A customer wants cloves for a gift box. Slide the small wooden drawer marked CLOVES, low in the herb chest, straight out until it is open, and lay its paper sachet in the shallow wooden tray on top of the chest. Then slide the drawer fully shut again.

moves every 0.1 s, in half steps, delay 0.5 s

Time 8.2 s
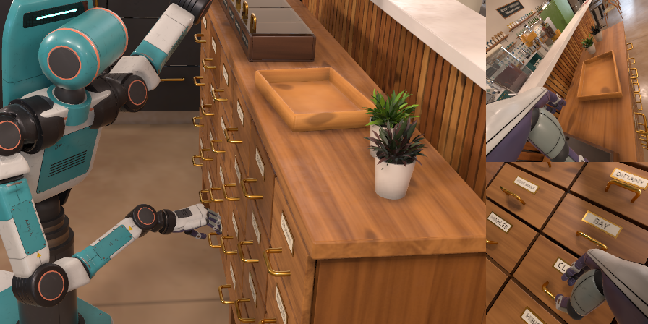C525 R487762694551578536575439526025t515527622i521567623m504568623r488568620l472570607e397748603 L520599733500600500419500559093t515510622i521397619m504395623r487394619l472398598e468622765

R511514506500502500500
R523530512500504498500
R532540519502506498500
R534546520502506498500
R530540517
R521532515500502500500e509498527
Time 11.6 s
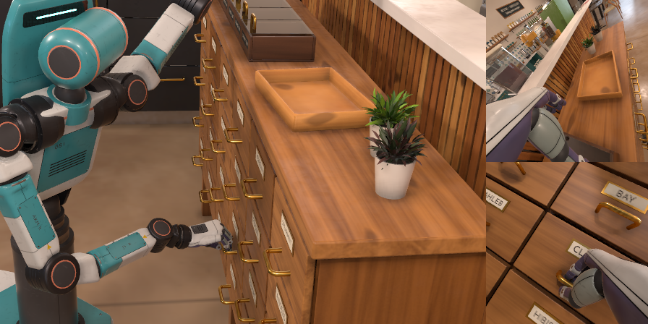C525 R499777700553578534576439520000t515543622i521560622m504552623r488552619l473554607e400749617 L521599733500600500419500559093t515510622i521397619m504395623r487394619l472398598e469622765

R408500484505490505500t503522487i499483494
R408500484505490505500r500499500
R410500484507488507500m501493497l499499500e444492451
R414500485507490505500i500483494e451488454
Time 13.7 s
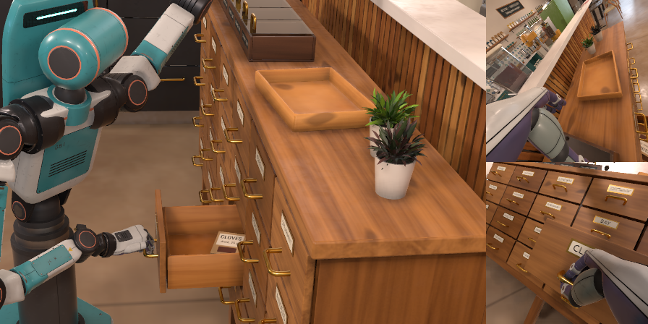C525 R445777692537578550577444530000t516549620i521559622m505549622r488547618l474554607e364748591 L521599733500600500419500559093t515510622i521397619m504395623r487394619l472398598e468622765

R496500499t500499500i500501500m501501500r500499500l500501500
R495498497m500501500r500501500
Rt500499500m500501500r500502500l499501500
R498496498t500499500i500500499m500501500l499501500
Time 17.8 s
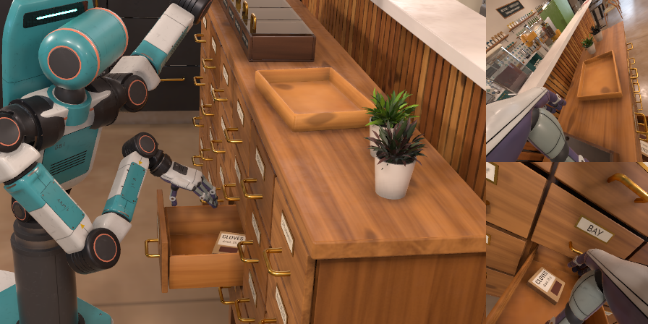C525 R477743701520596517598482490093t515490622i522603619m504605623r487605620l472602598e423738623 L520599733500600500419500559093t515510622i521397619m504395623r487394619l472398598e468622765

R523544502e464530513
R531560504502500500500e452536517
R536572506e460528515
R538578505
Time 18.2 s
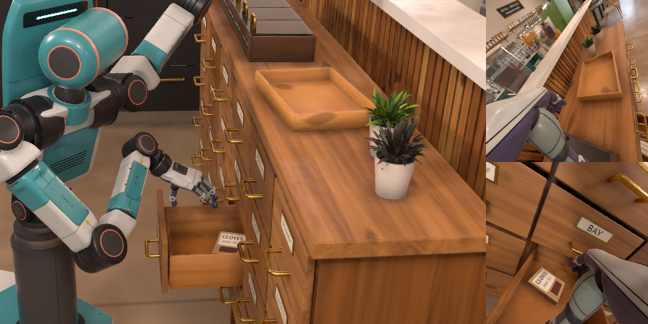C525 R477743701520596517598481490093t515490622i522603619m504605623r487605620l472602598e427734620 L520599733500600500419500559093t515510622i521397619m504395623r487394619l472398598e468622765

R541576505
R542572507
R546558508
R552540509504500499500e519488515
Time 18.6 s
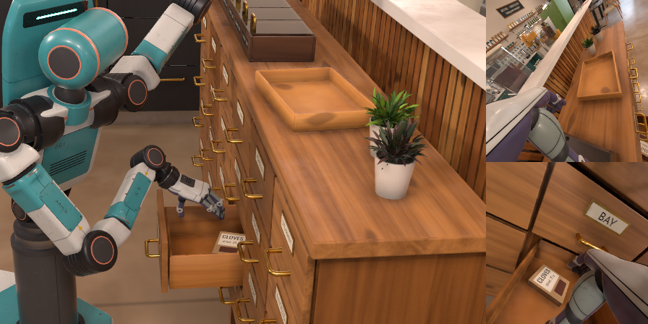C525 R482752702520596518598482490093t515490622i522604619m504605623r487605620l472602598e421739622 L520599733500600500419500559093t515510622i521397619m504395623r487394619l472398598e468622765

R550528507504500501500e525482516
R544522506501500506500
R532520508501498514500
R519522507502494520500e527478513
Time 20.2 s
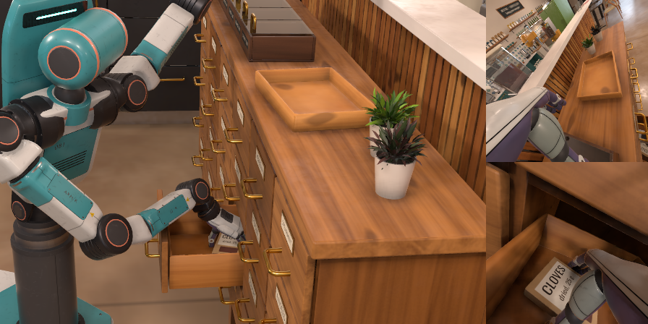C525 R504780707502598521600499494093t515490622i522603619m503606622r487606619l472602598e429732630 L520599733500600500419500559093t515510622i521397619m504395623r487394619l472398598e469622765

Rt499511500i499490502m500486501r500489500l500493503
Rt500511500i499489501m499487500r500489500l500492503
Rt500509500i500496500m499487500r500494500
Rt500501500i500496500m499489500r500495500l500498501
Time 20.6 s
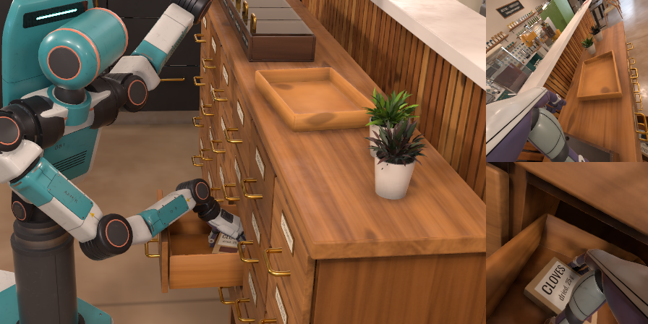C525 R504780706502598521600499494092t516494622i522599620m504603622r487600619l472598600e429732630 L520599733500600500419500559093t515510622i521397619m504395623r487394619l472398598e469623765

Rt499500500i500497500m500494500l500498501
Rm500495500
Rt500503500m500495500
Rt500505500
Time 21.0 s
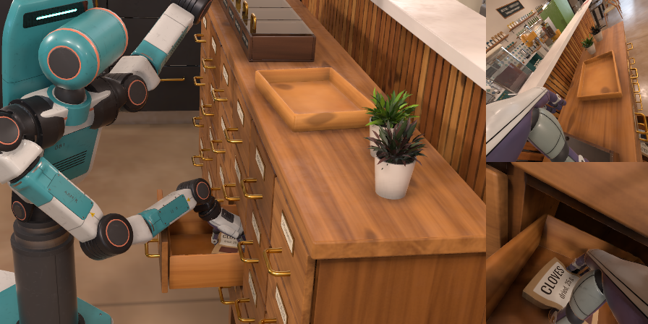C525 R504780706502598521600499494067t515507622i521586623m504593622r488588619l472588605e430732630 L520599733500600500419500559093t515510622i521397619m504395623r487394619l472398598e469622765

hold
Rm500495501
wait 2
R494504499500502498500t500503500i500495500m500499500r500496500l500497501
R489498496499504492500t501508499i500493500m500497500r500495500l500496501
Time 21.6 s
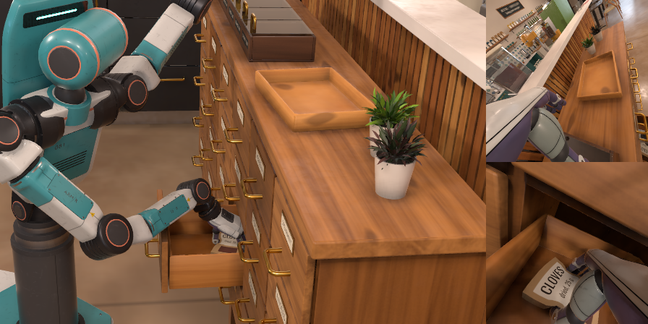C525 R504780706502598521600499494063t515509622i521584623m504589622r488585619l472585605e430732630 L520599733500600500419500559093t515510622i521397619m504395623r487394619l472398598e468622765

R485486495499504486500t501511499i500492500m499497500l500496501
R482474493498504476500i500493500m500497500r500497500l500497501
R470466491498504478500m500497500r500497500e459530487
R453460490500504488500t500503500r500496500l500497500e455532486
R441456488t499500500m500498500r500496500e466526480
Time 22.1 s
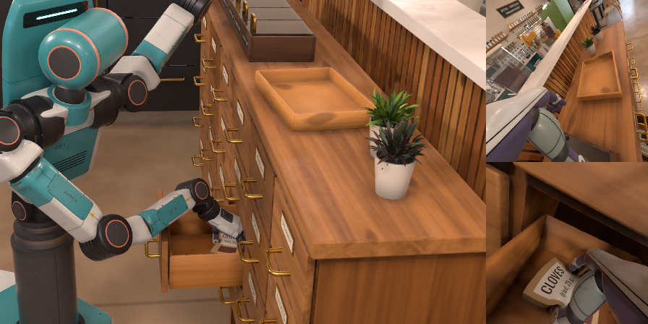C525 R504780706504598520600497493058t515512622i521582623m505588623r487583619l472584606e429732630 L521599733500600500419500559093t515510622i521397619m504395623r487394619l472398598e468622765

R437454489500500498500r500496500l500497501e459528487
R441444490m500498500e461524497
R451428489r500497500l500497501
R459420489t500501500r500497500
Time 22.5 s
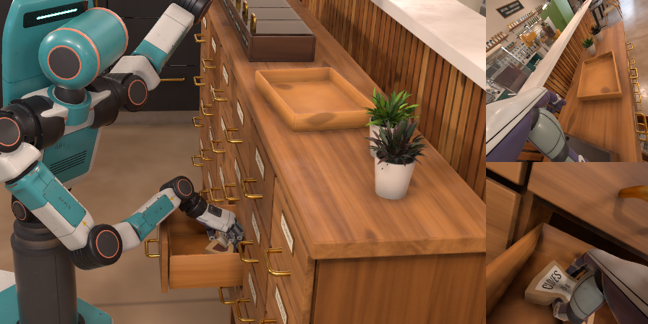C525 R500775705518597519598484491046t516519621i521576623m504585623r487580619l472580607e424737626 L521599733500600500419500559093t515510622i521397619m504395623r487394619l472398598e468622765

R460418491m500499500
R462416493r500498500l500499500e514492510
R464418492t500501500e521488513
R470430493e519488515
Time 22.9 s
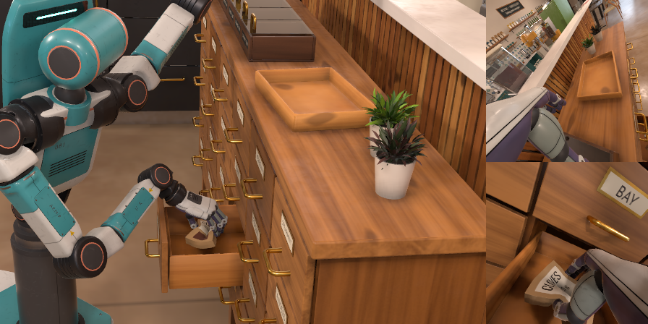C525 R486762702521596519598481490045t515518622i521575623m504582623r487575619l472577607e415743624 L520599733500600500419500559093t515510622i521397619m504395623r487394619l472398598e468622765

R479450496
R487470498r500499500
Rt500501500
hold
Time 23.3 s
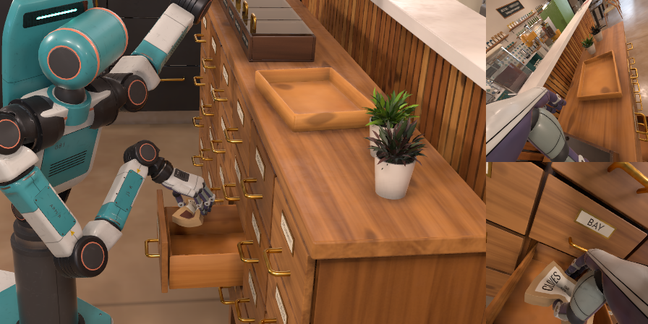C525 R478744699521596519598481490045t515518622i521575623m504581623r487573620l472574608e415742624 L520599733500600500419500559093t515510622i521397619m504395623r487394619l472398598e469622765

Rl500499500
hold
hold
Rt500501500
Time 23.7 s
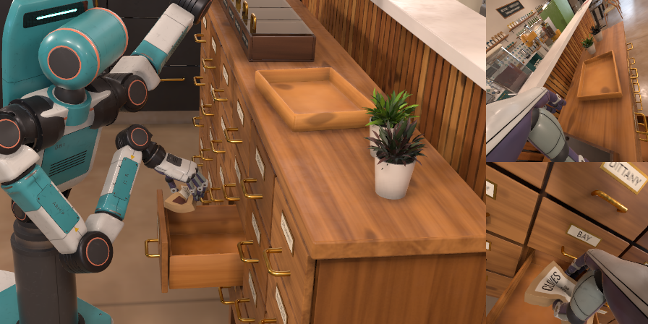C525 R473735699520596519598481490045t515518622i521575623m504581623r487573620l472574608e418741627 L520599733500600500419500559093t515510622i521397619m504395623r487394619l472398598e468622765

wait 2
R500496498
R501484484500494500500
R502470465500488502500e523484457
R502454443500480502500e548462418
R503440426498474502500i500499500e559442390
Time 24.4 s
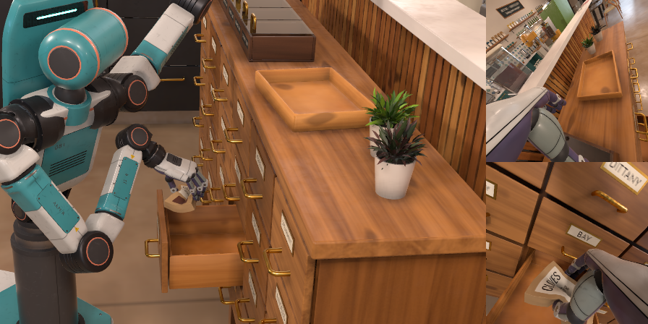C525 R473735699520596519598482490046t515517622i521575623m504581623r487573620l472573608e418741627 L520599733500600500419500559093t515510622i521397619m504395623r487394619l472398598e468622765

R503432418499470504500e555426376
R505428416499468504500m500499500e544412370
R505424416499468504500i500499500r500499500e531398368
R504418420501470504500e515402383
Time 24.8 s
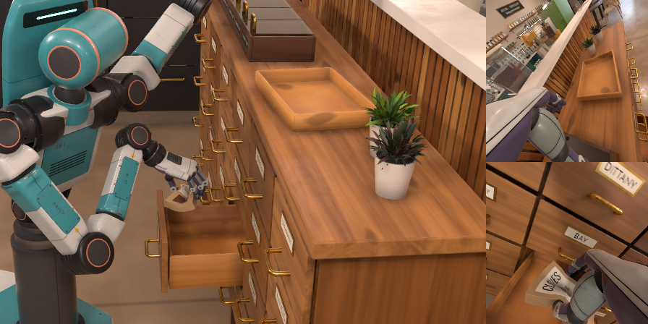C525 R474732695519596520598482494046t515517622i521575623m504581623r487573620l472573608e420739622 L520599733500600500419500559093t515510622i521397619m504395623r487394619l472398598e469622765

R503414428501472504500e503408402
R506412432500474502500i500499500e495412418
R507406438500482500500e493408428
R504402444502492498500e491402437
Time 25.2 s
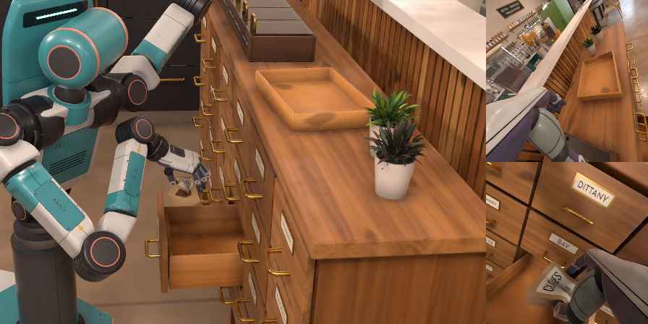C525 R474720680513597522598484513046t515517622i521574623m504581623r487573620l472573608e432724596 L520599733500600500419500559093t515510622i521397619m504395623r487394619l472398598e469622765

R504400453504496497500i500499500e488394443
R505398459e491408459
R505396460502498498500r500499500
R504394465501496496500t500502500
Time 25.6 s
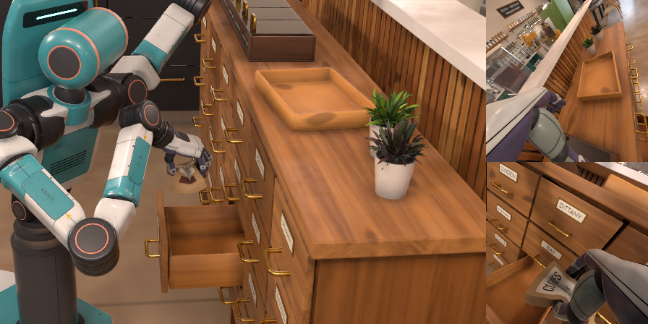C525 R475700662505597524592486537045t515517622i521574623m504580623r487572620l472573608e433703574 L520599733500600500419500559093t515510622i521397619m504395623r487394619l472398598e468622765

R504394465501496496500
R506396464502496498500i500499500
R506396466502496498500
R506396466501498496500m500499500r500499500l500499500
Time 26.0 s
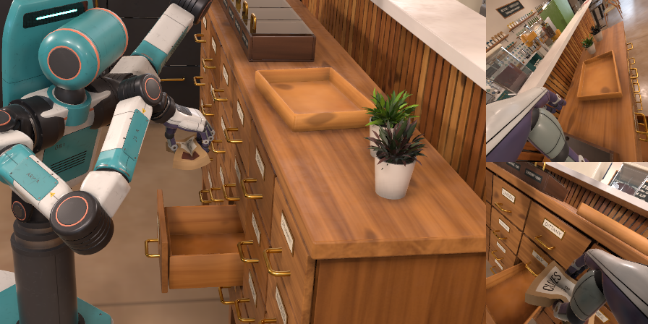C525 R476681652506597526590484540045t515517622i521574623m504580623r487572620l472573608e431682562 L520599733500600500419500559093t515510622i521397619m504395623r487394619l472398598e469623765

R517396470503498495500
R533402478503496495500i500499500
R559422491501502496500r500499500e504428522
R583446507499512496500t500502500i500498500e510432531
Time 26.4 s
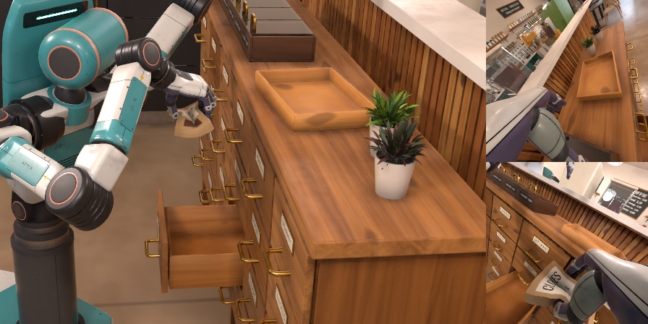C525 R478655643508596527588481543044t515518622i521574623m504580623r487572620l472573608e431668560 L520599733500600500419500559093t515510622i521397619m504395623r487394619l472398598e468622765

R597472519501516496500e524454542
R603496530502516498500r500498499e536480550
R606508534502516498500m500499500l500499500e541488558
R604510536501514496500t500502500e537488558
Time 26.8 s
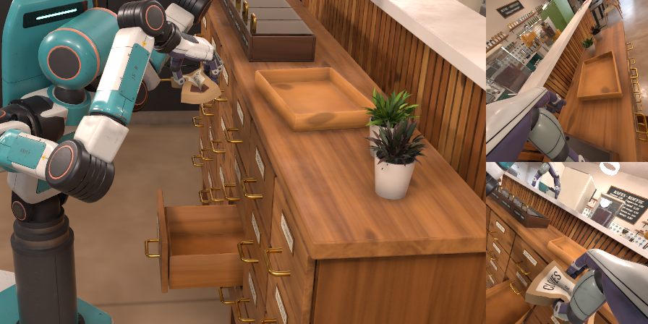C525 R482632636510595529586477545044t515518622i521573623m504579623r487572620l472572608e432654563 L520599732500600500419500559093t515510622i521397619m504395623r487394619l472398598e468622765

R604510538499514496500i500499500e529474562
R604514538499516496500e519460562 Le500500500
R602518536501516496500t500503499i500498500m500499500r500499500l500499500e513454563
R597528533502514498500e514464569
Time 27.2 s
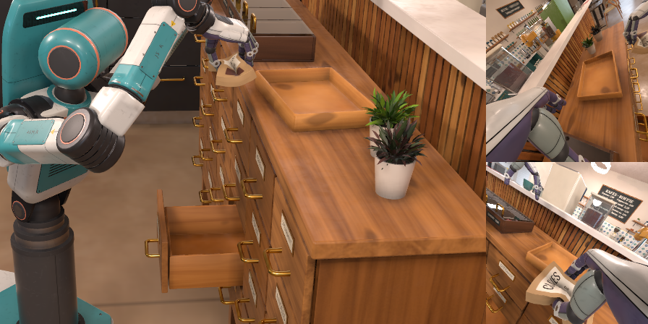C525 R502625640513595529590476537043t515518622i521572623m504579623r487571620l472572608e437643572 L521599733500600500419500559093t515510622i521397619m504395623r487394619l472398598e469623765

R580552526499508504500e518478566
R558572520496502511500r500498500e516494556
R537568512496500511500e513504538
R521556506497500507500e509504519
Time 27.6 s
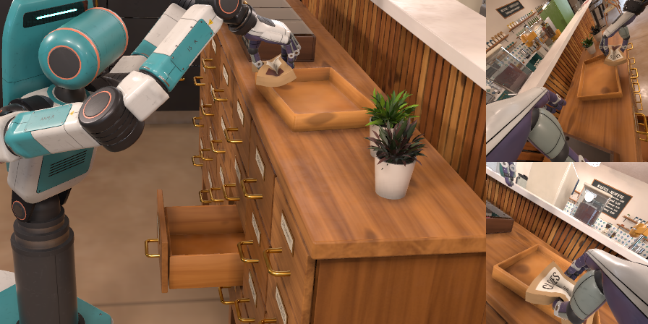C525 R523626647517595528593475528042t515519622i521572623m504578623r487570619l472571608e443637586 L521599732500600500419500559093t515510622i521397619m504395623r487394619l472398598e468622765

R511540504498500502500e503500504
R504528501e501498496
R502516500e501498496
R500506500
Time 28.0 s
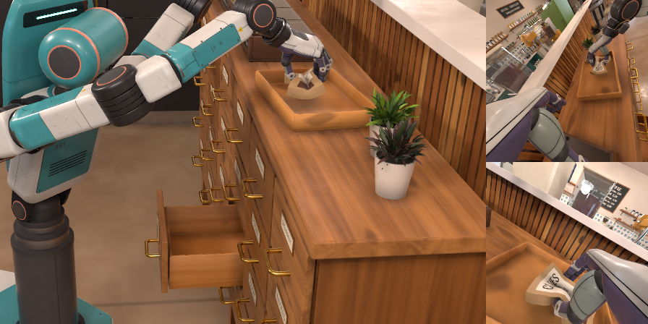C525 R543637654515596525595480522039t515520622i521571623m504578623r487570619l472571608e447632601 L520599733500600500419500559093t515510622i521397619m504395623r487394619l472398598e468622765

hold
hold
Rr501500500
Rt499494502i500507501m500506501r500508502l499508499
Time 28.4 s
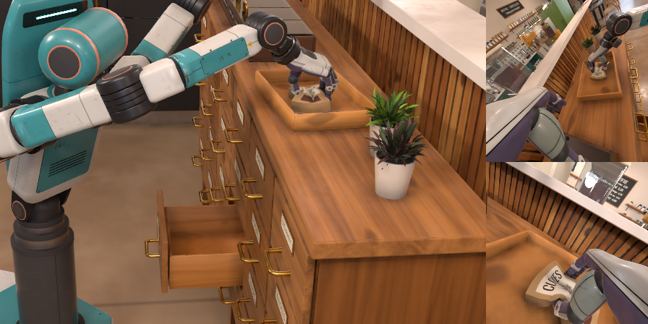C525 R546647654511596524596483523040t515520622i521571623m504577623r487569619l472571608e448632603 L520599733500600500419500559093t515510622i521397619m504395623r487394619l472398598e468622765

Rt499481502i500522499m500518501r500522503l500516497
Rt500473501i500529496m500525500r500532500l498526493
Rt500475499i500523495m500520499l500518494
Rt499473496l501512495
Rt498476495r500506498l501507496
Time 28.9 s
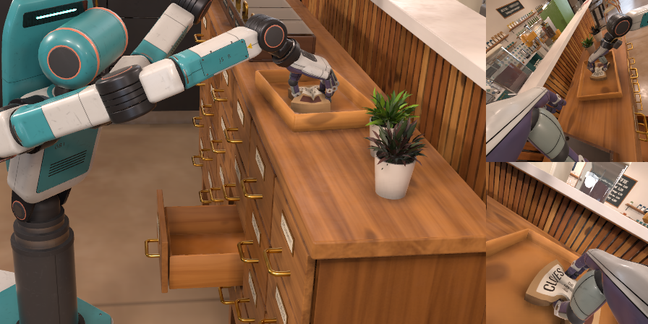C525 R546647654511596524596483523040t515520622i521571623m504578623r487569619l472571608e448632602 L520599733500600500419500559093t515510622i521397619m504395623r487394619l472398598e468622765

Rt498479494
R500506502t497485495
R498488500
R494462499t498497499e492472514
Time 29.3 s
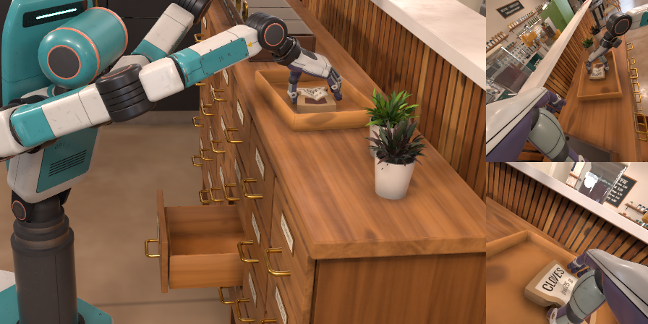C525 R546646654511596524596483522085t517502624i521601620m504603623r487601621l471596601e448632603 L520599733500600500419500559093t515510622i521397619m504395623r487394619l472398598e468622765

R489434494501500496500t500507503e487462517
R480424489501500494500t501511504e480464504
R451442478501496496500t501510503e463462454
R421464468502490498500e443462409
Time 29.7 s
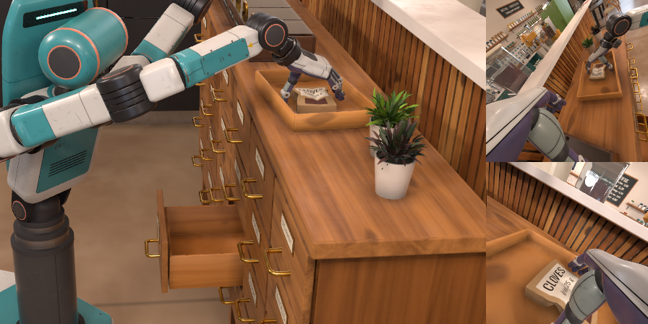C525 R546647654511597524596484523093t516481619i521604619m504605623r487605619l472602598e448632603 L521599733500600500419500559093t515510622i521397619m504395623r487394619l472398598e469622765

R403484461504488499500e437480389
R399498461502486502500
R396502462502484502500
R394502464502484502500
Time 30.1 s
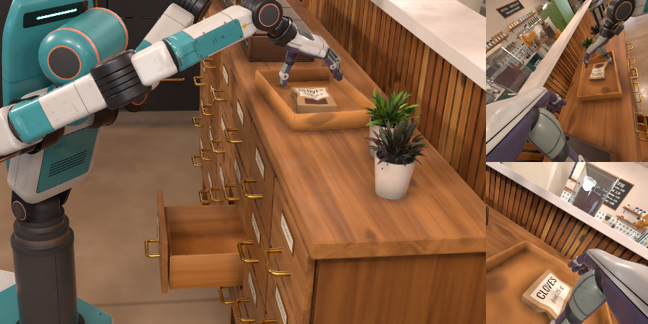C525 R544635653513596524596481522093t515484621i521604619m504605623r487606619l472602598e445625605 L520599733500600500419500559093t515510622i521397619m504395623r487394619l472398598e468622765

R398504464502484502500e437512422
R402504463502484502500e437514430
R404504465502484502500
R411504467500486502500
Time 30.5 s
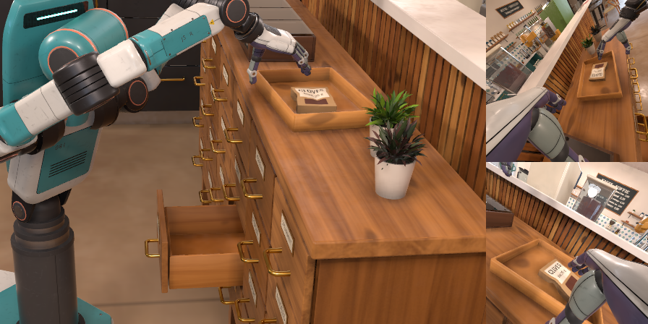C525 R522631644512596527593480531093t515490622i521604619m504605623r487606619l472602598e432620583 L521599732500600500419500559093t515510622i521397619m504395623r487394619l472398598e469623764

R431502476500490502500
R452502482500492502500
R475502488 L502500498
hold
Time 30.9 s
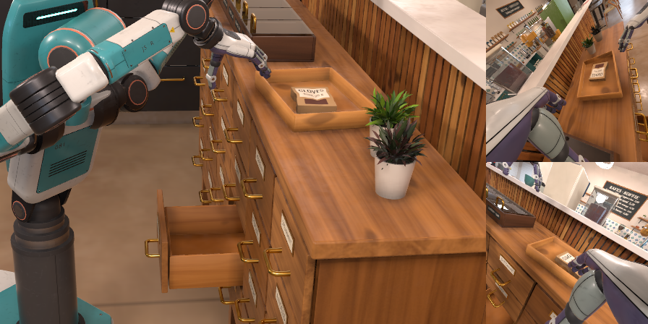C525 R500632636509595530589479541093t515490622i521604619m504605623r487606619l472602598e417623565 L521599732500600500419500559093t515510622i521397619m504395623r487394619l472398598e469622764

R500498498 L500498500
L500500498
R500500500 L498500500
R498502502t500503501i500498501m500499500r500497500l500499501
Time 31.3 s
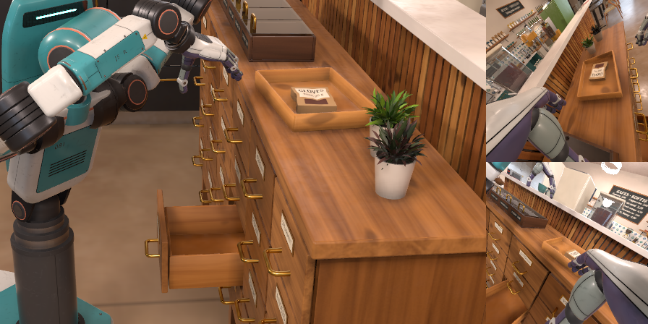C525 R487632632507595531586479547093t515490622i521604619m504605623r487606619l472602598e408628556 L520599733500600500419500559093t515510622i521397619m504395623r487394619l472398598e468622765

R496516503t500507500i500495501m500495499r500493500l500496502
R494538501t500510500i500493502m500492500r500491500l500494503e488510488
R490564500502500500500t500511500i500492503m500490500r500490500l500493504
R486582501t500510500m500489500r500490500
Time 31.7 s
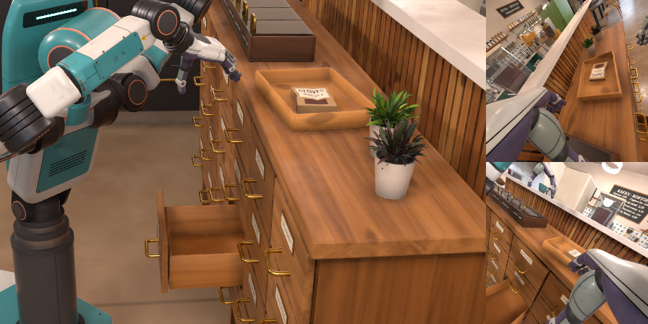C525 R486632631506595531586479547093t515490622i521604619m504605623r487606619l472602598e407628556 L520599732500600500419500559093t515510622i521397619m504395623r487394619l472398598e468622765

R486598501502498498500t500511500i500494502m500489500r500489500l500495502 L500498498
R486604501t499510500i500492501m500489500r500489500l500494502e483544475
R484606501502498500500t499508500i500490501m500489500r500489500l500492503e482540477
R484604501502498500500t500506500i500490501m500489500r500489500
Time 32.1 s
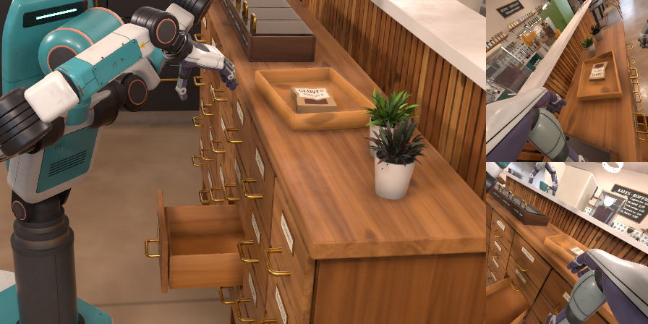C525 R485637631506595531586480547088t515497622i521599620m504600623r487599619l472598600e406629554 L520599733500600500419500559093t515510622i521397619m504395623r487394619l472398598e468623765

R484606501502498498500t500504500i500490500m500489500r500489500l500495502
R484606501t500504500i500490500m500489500r500489500l500494502
R484604501502498500500t500505500m500490500r500489500l500491502e489544486
R482604503t500507500i500493500m500490500r500493500l500490502
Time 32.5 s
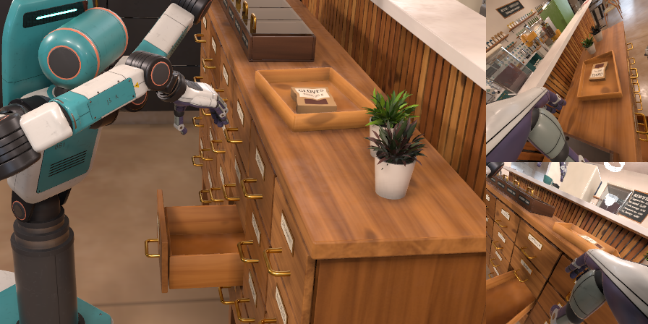C525 R483657631507595532585478548063t515510622i521590623m504586623r487585619l472591604e403639548 L520599733500600500419500559093t515510622i521397619m504395623r487394619l472398598e468622765

R479604506502498498500t500508500i500492500m500495500r500495500l500489501
R473604509t500508500i500493500m500496500r500497500l500489500
R466602512503500495500t500509500i500493500l501491500
R460598517505498493500t500505500i500494500l500497500
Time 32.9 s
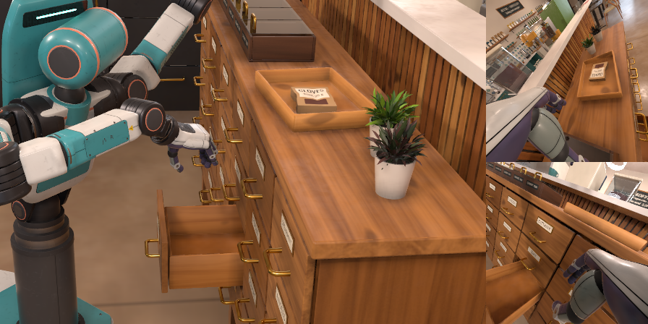C525 R479684632507594533584476549041t515517622i521575623m504570623r487569619l472581607e400650544 L520599733500600500419500559093t515510622i521397619m504395623r487394619l472398598e468622765

R453594523508498490500t500506500l500498500
R450590525510500488500t500504499i500497500m500499500
R444588528512500486500t501508497i500495499m500497499
R441584531512498486500t500501500i500499500m500499500l500499500
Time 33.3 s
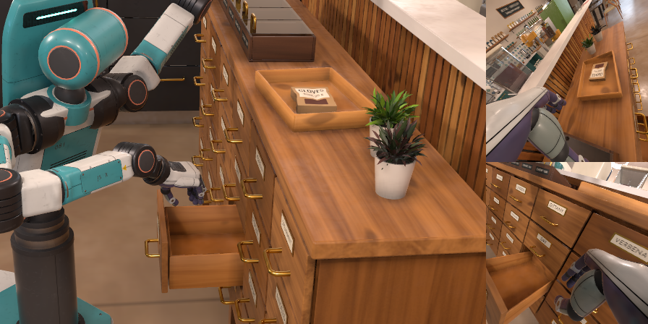C525 R474707633508593535583474549023t515526622i521567623m504562623r487562619l472567608e398662541 L520599733500600500419500559093t515510622i521397619m504395623r487394619l472398598e468622765

R439584533510498486500t500500501i500501500m500501500
R439582535510498486500t499498501
R443582543510500486500
R449578554512500488500
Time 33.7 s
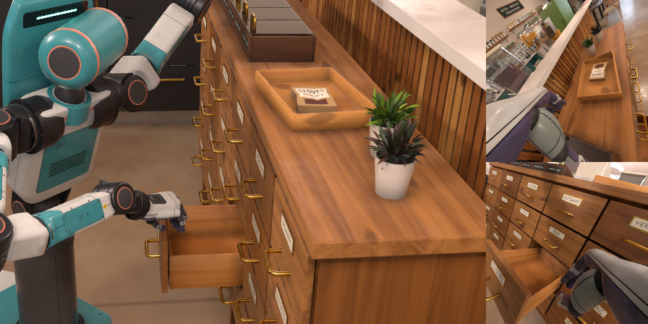C525 R463728639515590541580464548013t515533622i521561622m504561623r487562619l472564608e391683540 L520599733500600500419500559093t515510622i521397619m504395623r487394619l472398598e468622765

R462570570512498488500
R476562582512498486500
R487552586510498488500
R495542584508498490500
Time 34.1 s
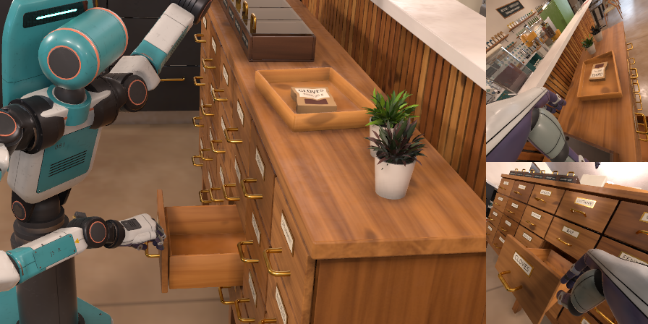C525 R452744645523585548576454546012t515534622i521561622m504561623r487562619l472563608e374706546 L520599733500600500419500559093t515510622i521397619m504395623r487394619l472398598e468622765

R507528570507498493500
R518516552505500495500
R528506540
R534502532
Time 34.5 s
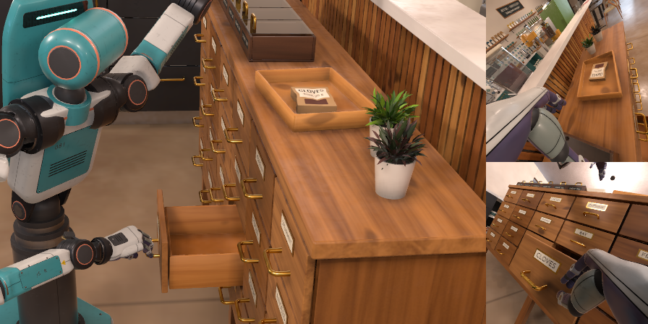C525 R444759660531577555570442542012t515534622i521561622m504561623r487562619l472563608e361726561 L520599733500600500419500559093t515510622i521397619m504395623r487394619l472398598e468622765

R545498524498502500500
R554498519498504500500l499503500
R568498516498506498500
R582498514495510497500l499504500e559516534
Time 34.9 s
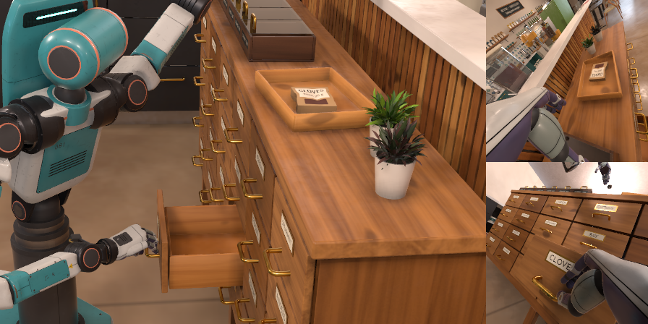C525 R446766677534572560566436539012t515534622i521561622m504561623r487562619l472563608e362739575 L520599733500600500419500559093t515510622i521397619m504395623r487394619l472398598e468622765

R588498515495512497500l499503501
R588498515496512499500
R586498513496512499500l498504501
R586498513495512497500
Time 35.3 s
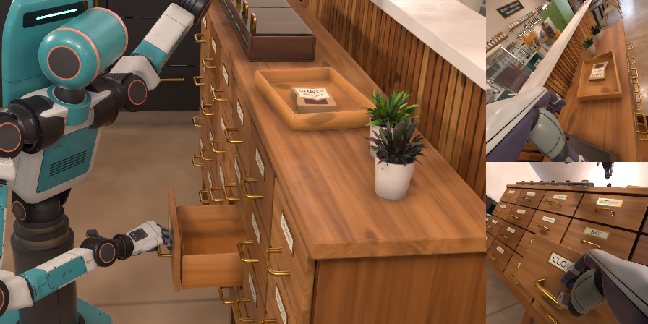C525 R455766682535573559567436538012t515534622i521561622m504561623r487561619l473561607e370743581 L520599733500600500419500559093t515510622i521397619m504395623r487394619l472398598e468622765

R582498514495510497500r500502501l497504500
R575498513495510497500l496505500
R558498508
R540498505498504498500l496505500
